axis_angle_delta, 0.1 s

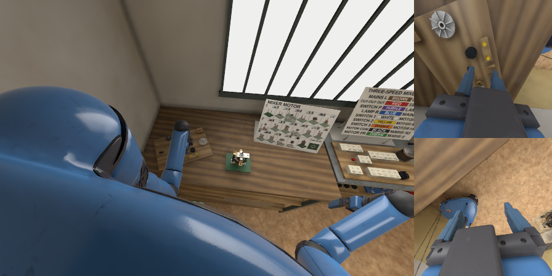R 452 -441 202, 0 0 -100, 0 -100 0, 94. L 406 357 99, 0 -1 -100, -93 -37 0, 40. Base. Head 30 58. Camera 90 34 921, 46 27 -85, 50 -87 0

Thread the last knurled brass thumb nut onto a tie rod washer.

right position: 0.0 0.0 0.0
left position: -0.7 2.6 -0.7; rotation: 0.03 0.03 1.00 9.0; gripper: 3.8
base: 0.0 0.0 0.0
